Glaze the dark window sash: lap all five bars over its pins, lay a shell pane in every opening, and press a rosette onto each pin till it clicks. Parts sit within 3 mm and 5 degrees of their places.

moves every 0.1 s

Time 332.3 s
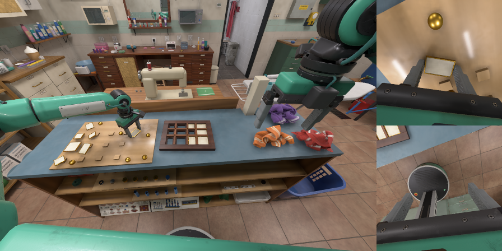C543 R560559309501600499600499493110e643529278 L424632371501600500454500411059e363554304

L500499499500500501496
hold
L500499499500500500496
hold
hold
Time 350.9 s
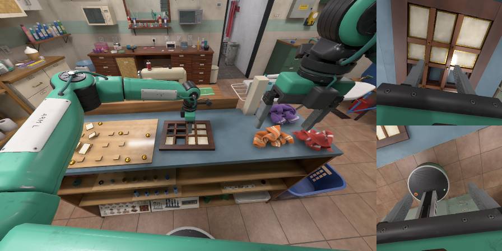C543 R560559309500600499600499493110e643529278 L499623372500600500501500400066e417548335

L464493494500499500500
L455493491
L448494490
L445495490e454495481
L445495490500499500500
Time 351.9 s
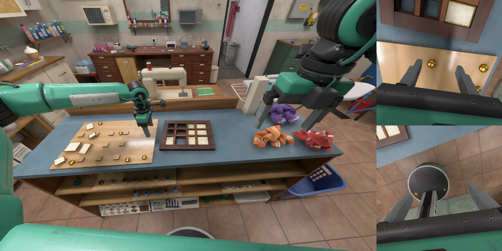C543 R560560309501600499600499493110e643529278 L447619362501600500503500400067e373546313

L446498490500499501500e465503467
L446498490500499501500e469504467
L446498490
L446499489
L446499489500499500500
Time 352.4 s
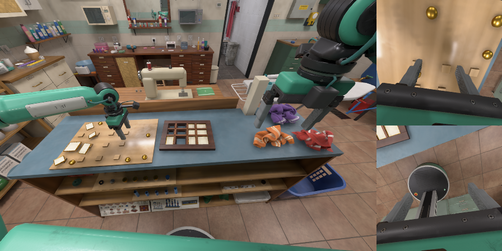C543 R560559309501600499600499493110e643529278 L421618358500600500504500400067e355548293

L446500490
L446500490
L446501490500499501500e483506466
L446501490
L446501490
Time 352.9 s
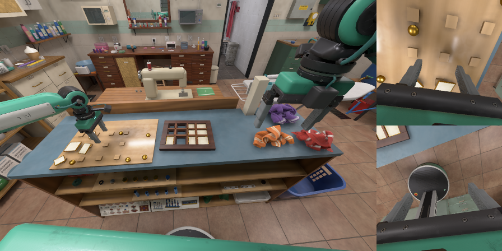C543 R560559309501600499600499493110e643529279 L393619353500600501506501400067e344553274

L446502489499499500500
L447503489
L448503490500499501500
L453503491
L460503492500499501500
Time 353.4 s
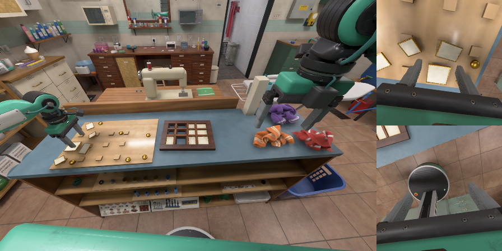C543 R560559309501600499600499493110e644529279 L364621348500600500507500400067e340558259

L469503494
L478503495
L485503496
L492502497
L497500499
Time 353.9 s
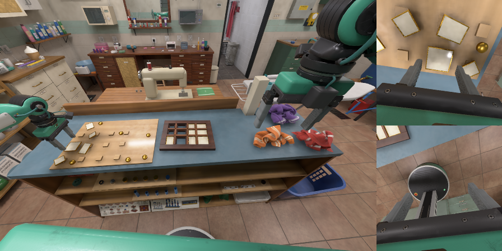C543 R560559309501600499600499493110e644529279 L354623346500600500508500400067e339560255

hold
hold
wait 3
L503498499
hold
hold
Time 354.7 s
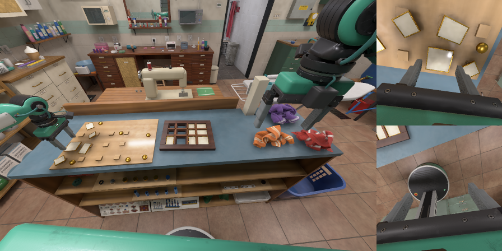C543 R560559309501600499600499493110e643529279 L355623346500600500508500400067e339560255

hold
L501507499
L502515499
L502516499500499500500
L501512500
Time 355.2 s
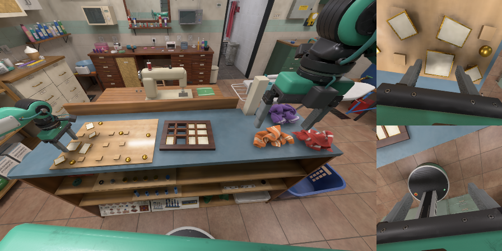C543 R560559309501600499600499493110e644529279 L355628346500600500508500400067e339560255

L501507499
L501503499
hold
hold
L501499499500500500496
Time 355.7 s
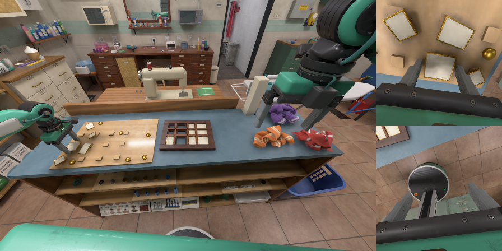C543 R560559309501600499600499493110e643529279 L355631346500600500509500400067e339560256

hold
L501498499500500500496
hold
L500498499501500500496
hold
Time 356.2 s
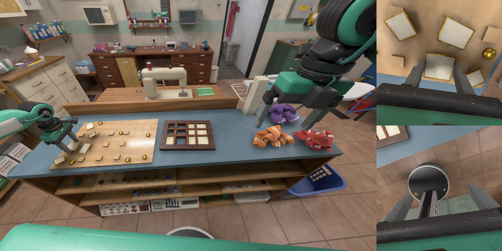C543 R560559309501600499600499493110e643529279 L355630346500600500509500400056e339560256

L501499499500500500496
L501499499
hold
hold
L501487498
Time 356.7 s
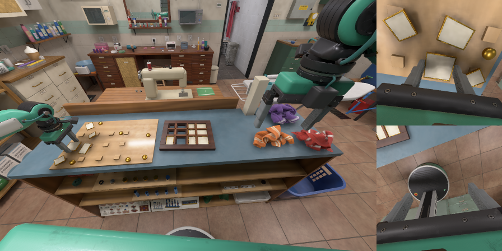C543 R560559309501600499600499493110e643529279 L355630346500600500509500400056e339560256

L502476498
L508477500
L516487501
L527492502500501500500
L537494502e504493514
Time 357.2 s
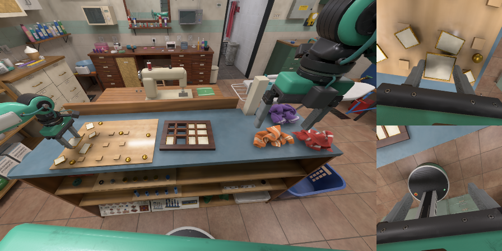C543 R560559309501600499600499493110e644529279 L363622347500600500508500400056e339560256

L548494503500501500500e505490518
L555493504
L558494504500501500500
L558496504
L558497504
